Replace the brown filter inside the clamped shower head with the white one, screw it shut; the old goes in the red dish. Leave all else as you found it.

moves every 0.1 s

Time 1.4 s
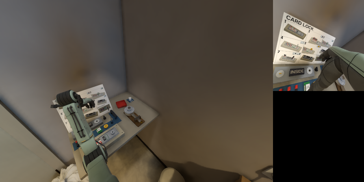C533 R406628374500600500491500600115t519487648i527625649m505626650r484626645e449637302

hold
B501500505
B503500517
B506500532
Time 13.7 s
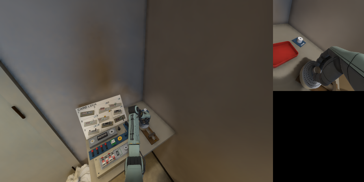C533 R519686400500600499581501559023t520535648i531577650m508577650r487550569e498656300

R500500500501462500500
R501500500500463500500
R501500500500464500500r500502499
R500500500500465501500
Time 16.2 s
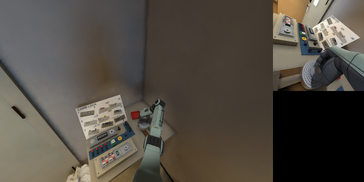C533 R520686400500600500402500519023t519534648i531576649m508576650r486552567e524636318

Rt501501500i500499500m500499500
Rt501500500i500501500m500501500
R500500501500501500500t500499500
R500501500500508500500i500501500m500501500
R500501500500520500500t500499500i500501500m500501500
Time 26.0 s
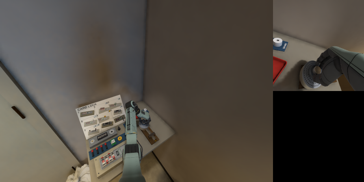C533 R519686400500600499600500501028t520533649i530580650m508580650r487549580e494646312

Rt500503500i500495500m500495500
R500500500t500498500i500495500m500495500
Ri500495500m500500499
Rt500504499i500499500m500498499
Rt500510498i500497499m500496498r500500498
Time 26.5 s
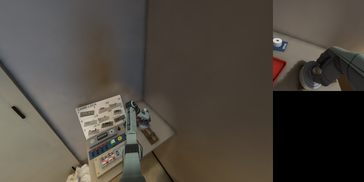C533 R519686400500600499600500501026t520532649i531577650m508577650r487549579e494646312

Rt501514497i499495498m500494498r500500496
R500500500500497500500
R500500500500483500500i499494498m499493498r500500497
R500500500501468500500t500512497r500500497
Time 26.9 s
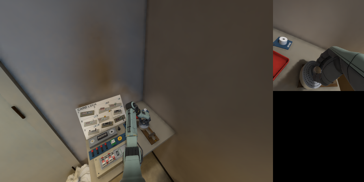C533 R519686400500600499598500519023t520534648i530576650m508577650r487549575e495649309

R500500500501461501500t501513497r500500497
R500500500500460500500i499494498r500500497
R500500500500461500500m500493497r500501497
R500500500500462500500r500501497
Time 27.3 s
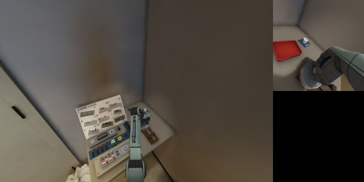C533 R519686400500600499570501571023t520534649i530576649m508576649r487550571e499658297

R501500500501463500500
R501500500501464501500t500514497r500501497
R500500500500465501500
R500500500500465501500
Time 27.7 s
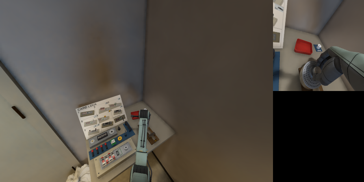C533 R519686400501600499522501598023t520534649i530576649m508576649r487551568e505661291

R501500500500465501500
R501500500500465500500
R501500500501464500500
R501500500500463501500
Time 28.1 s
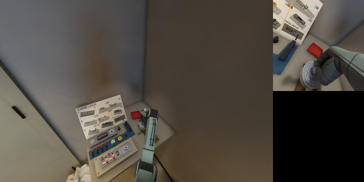C533 R520686400501600500467500594023t520534649i530576649m508576649r487551568e512659294

R501500501499463501500
R500500501500462501500
R500500501500461501500
R500500501499461501500
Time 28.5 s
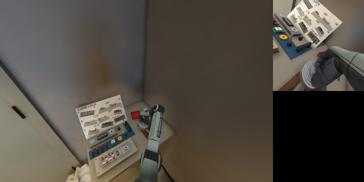C533 R520686400501600501420500560023t520534649i530576649m508576649r487551568e520650305

R500500501499463500500
R500500501500466500500
R500499500500477501500t498514496r500501499
R500499500499490501500
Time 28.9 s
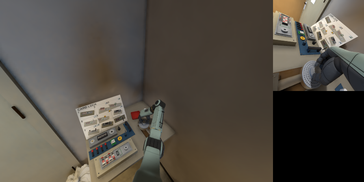C533 R520686400500600501403499523023t521534649i530577650m508576649r487551567e524638316

hold
hold
Rt499509498i500496499m500495499
R499500501499501499500t500502500i500499500m500499500
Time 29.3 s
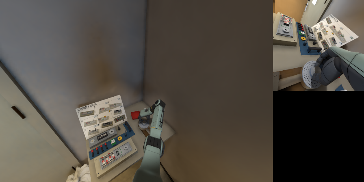C533 R520686400500600500402500522024t520534649i531577650m508577650r487552567e524637317

R499500501500503499500t500499500i500501500m500501500
R500500500500506500500
R500500500500517500500t500500499i500501500
R500500500500529500500t500499500i500501500m500501500
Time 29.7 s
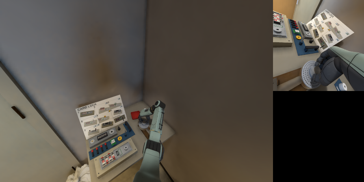C533 R520686400501600500409500541027t521532649i531578650m508578650r487552567e523641313

R500501499500535500500t500497500i500504500m500504500
R499501498500538500500t500495500i499507500m500506500r500498505
R499500499500538500500t499496500r500497507
R499500500500538500500t499498500i500502500m500503500r500497508
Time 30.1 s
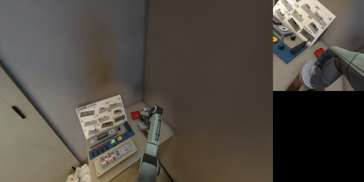C533 R520686400500600500446500584038t520528649i530585650m508583650r487549572e517654301

R500501500500537500500r500499507
R499501500500536500500r500500506
R500500500500536499500
R499501500500536499500
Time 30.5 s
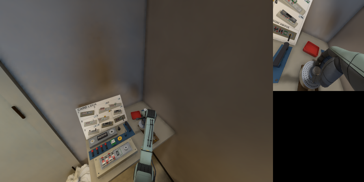C533 R520686400500600500499500600038t520527649i531584650m508584650r487549579e510660293

R499501500500536499500
R499501500500536499500
R500501500499535499500
R500501500499536499500
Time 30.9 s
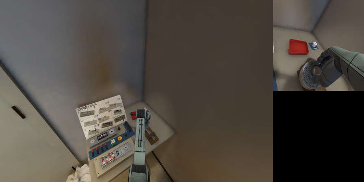C533 R520686400500600500552500585038t520527649i531584650m508584650r487549579e503661292

R499500500499537499500
R499500500499537499500
R499501500499538499500
R499500501499539500500
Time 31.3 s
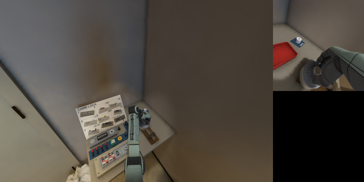C533 R519686400499600501590500543038t520527649i531584650m508584650r487549579e498656300

R500500501499540500500
R500500500499537499500
R499499500499522499500
R499499500499507500500
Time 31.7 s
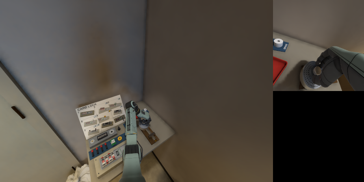C533 R519686400500600501600500501038t520527649i531584650m508584650r487549579e495647311

R500500499499501500500
hold
Rt500502500i500499500m500498500
R500500500t500506500i500495500m500495500
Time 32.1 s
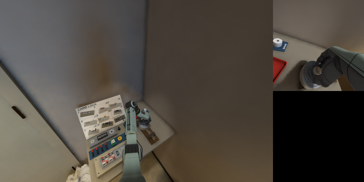C533 R519686400500600500600500501036t520528649i531584650m508583650r487549579e494646312

hold
Rt500505500i500495500m500495500
Rt500505500i500495500m500495500
Rt499500500i500495500m500495500
Rt500503499i500499499m500499499
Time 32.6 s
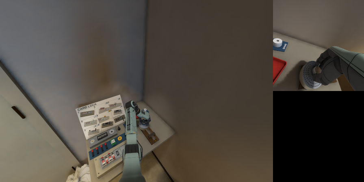C533 R519686400500600500600500501026t520533649i531577650m508577650r487549579e494646312

R500500500t500508498i499498499m500498498r500500498
Rt501514496i499496498m500496497r500500496
Rt501515496i499494499m500494498
R500499500500497500500r500500497
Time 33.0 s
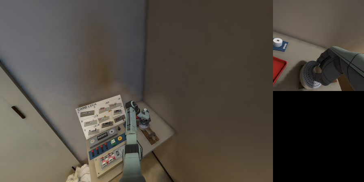C533 R519686400500600500600500502023t520535648i531578650m508577649r487549576e495647312

R500499500500483500500r500500497
R501500500500468500500r500500497
R501499499500461501500i499494498r500500497
R500499499500460501500r500501497
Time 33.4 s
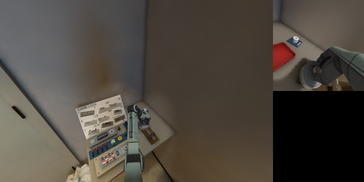C533 R519686400500600499588501548023t521535648i531577650m508577649r487549572e497655302

R501500500500461500500
R501500499501462500500r500501497
R501499499501463501500
R501499500500464501500
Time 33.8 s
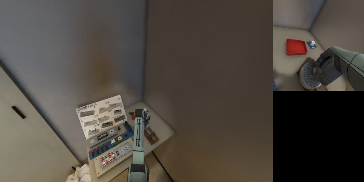C533 R520686400501600499547500588023t521535648i531578650m508577649r487550569e502661292

R501500500500465501500r500501498
R501500500500465501500
R501499500500465501500
R501500500500464501500
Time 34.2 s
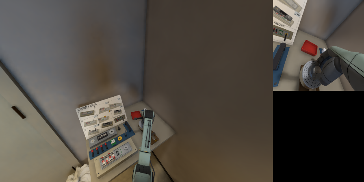C533 R520686400501600500495500600023t521535648i531577650m508577649r487551567e509661291

R501500500500464501500
R501499500500463501500
R501499500499462501500t498513496r500501500
R500500500499462501500
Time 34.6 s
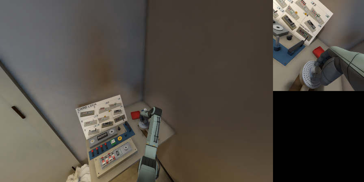C533 R520686400501600501442500581023t521535648i531578650m508577649r487551567e516656298

R500499500499461501500
R501499500499461501500
R501499501499463501500
R500499501499466500500
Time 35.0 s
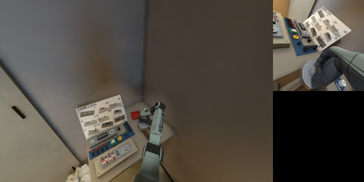C533 R520686400500600501407500536023t520535648i531578649m508577649r487552567e523644311

R500499500499476500500
hold
hold
Rt499511497
Rt500505499i500497499m500498499
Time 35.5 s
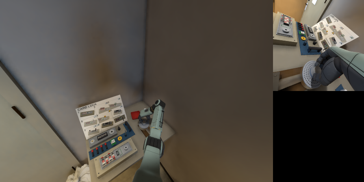C533 R520686400500600501403500522023t520535648i531577649m508577649r487552567e524637317

R500499500500502500500t501500500i500501500m500499500
R500499500500506500500t500499500m500501500
R500499500500517500500i500501500
R500500500500529500500t500499500i500501500m500501500
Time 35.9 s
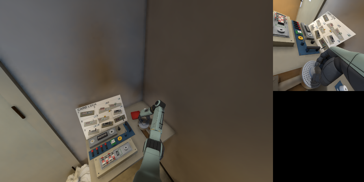C533 R520686400500600500406500535027t520533648i531579650m508578650r487552567e523641313

R499500499500535500500t500499500i500502500m500502500
R499500499500538500500t500496500i500505500m500505500r500499502
R499501499500539500500t500496500m500505500r500498506
R499501499500538499500
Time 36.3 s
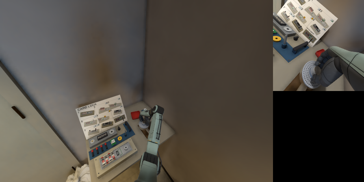C533 R520686400500600500440500580034t520530648i531583650m508583650r487551569e518654300

R500500500500537499500t500498500r500499507
R500500500500536500500r500499506
R500501500500536499500r500499506
R499501500500536499500
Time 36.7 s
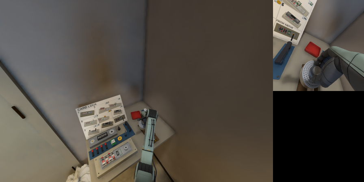C533 R520686400500600500493500600037t520528648i531584650m508584650r487549578e510660292

R499500500500536499500
R500500500500536499500
R500501500500536499500
R499501501499536499500
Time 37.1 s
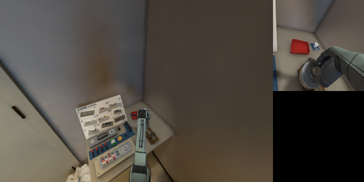C533 R520686400499600500547500588037t520528648i531584650m508584650r487549579e503661292

R499501501499536499500
R499500501499537499500
R499500500499539499500
R500500500499539499500
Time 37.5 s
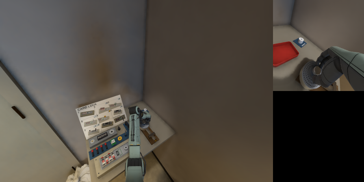C533 R520686400499600500587500549037t520528648i531584650m508584650r487549579e498656300

R500500500499539499500
R500500500499537500500
R499499500499523500500
hold
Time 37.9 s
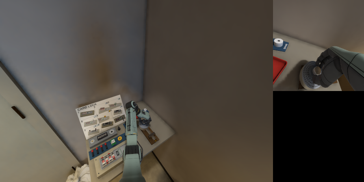C533 R520686400500600500600500501037t520528648i531584650m508584650r487549579e495647311

hold
hold
Rt500501500i500499500m500498500
Rt500504500i500496500m500495500
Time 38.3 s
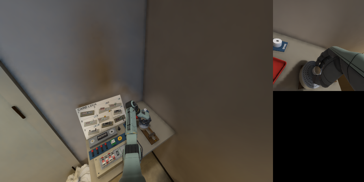C533 R519686400500600500600500501037t520528648i531584650m508584650r487549579e494647312

hold
Rt500504500i500496500m500495500
Rt500503500i500496500m500495500
Rt500503500i500496500m500495500
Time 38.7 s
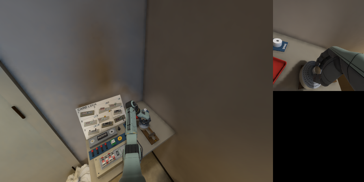C533 R519686400500600500600500501027t520532649i531579650m508578650r487549579e494647312

Rt500499500i500496500m500500499
Ri500499500m500501499
Rt500505499i499499500m500496499
Rt501511498i499497499m500493499r500500496
R500500500500497500500t500509498i499497499m500494499
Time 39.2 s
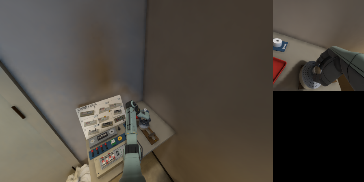C533 R519686400500600500600500501025t520533648i531577650m508577650r487549577e495647312

R500501500500483500500t500509498i499496499
R500501500500468500500m499494498r500500497
R500500500500461500500t500510498r500500497
R500500500500460500500t500512497i500495498m500493497r500500497
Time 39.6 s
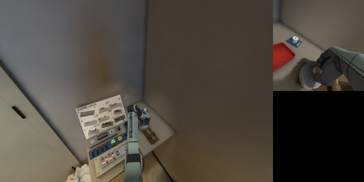C533 R520686400500600499588500547024t520534648i530577650m508576650r487549573e497654303

R500500500500460500500t500513497i500494498r500501497
R500500499501461501500r500501497
R500500499501462501500i499495499r500501497
R500500500501464501500r500501497
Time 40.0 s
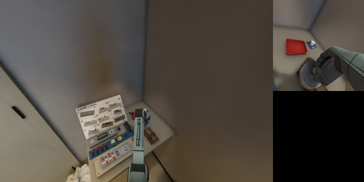C533 R520686400501600499547500588023t521534648i531576649m508576650r487550570e502661293

R500500500500465501500
R500500500500465501500
R500500500500465501500t499512497r500501499
R500500499500464501500
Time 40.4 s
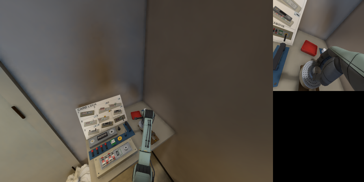C533 R520686400501600500495500600023t520534648i531576650m508577650r487551568e509661292

R500500499500464501500
R500500500500463501500
R500500500500462501500
R500500499500462500500
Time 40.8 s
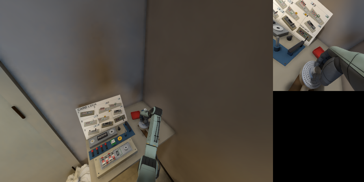C533 R520686400501600501441500581023t520534648i531576650m508577650r487551568e516655299

R500500499499461500500
R501500500499461500500
R501500500500464501500
R501499499500466501500
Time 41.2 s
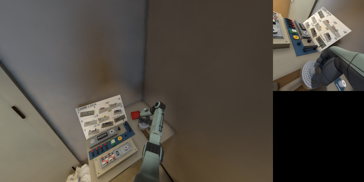C533 R520686400500600501407500536023t520534648i531576650m508577650r487551568e523643311

R500499499500477500500
R500500500499491499500
Rt499509498i500497499
R500499499500500500500t499508498i500498499m500494498
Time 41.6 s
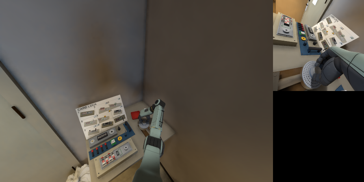C533 R520686400500600500402500521024t519534649i531576650m508577650r487551568e524637317

Rt500509498i500497499
hold
Rt500504499i500498500m500497499
Rt500499500i499500500m500499500
R500500500500502500500i500501500m500501500
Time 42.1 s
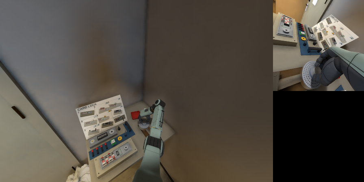C533 R520686400500600501402500522026t519533649i531577650m508578650r487551568e524637317

R500500500500505500500t500499500
R501500499500514499500t500499500i500501500m500501500
R500500499500526499500t500498500i500502500m500502500
R500500500500534500500t500495500i500506500m500506500r500499502
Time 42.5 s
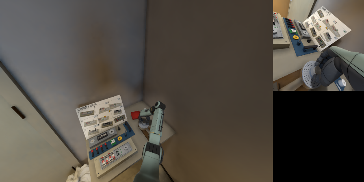C533 R520686400501600500413501549029t519531649i531579650m508580650r487551568e522643311

R500500500500537500500t500496500i500507500r500498506
R500500500501538500500i500504500m500504500r500499506
R499501500501538500500m500501500r500499507
R499500500500538500500r500499506
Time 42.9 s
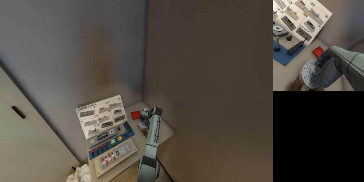C533 R520686400500600500455500589038t519528649i531585650m508585650r487549575e516655299

R499500500500537499500r500499505
R499500500500536499500r500499503
R499501500500536499500
R500501500500536499500r500500501
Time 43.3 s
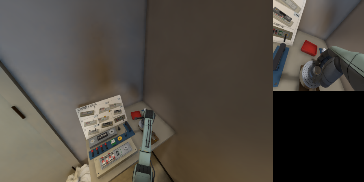C533 R520686400500600500509500600038t519528649i531584650m508585650r487548579e509661292

R500500501500536499500
R499500501500536499500
R499500500500536499500
R499500500499536499500
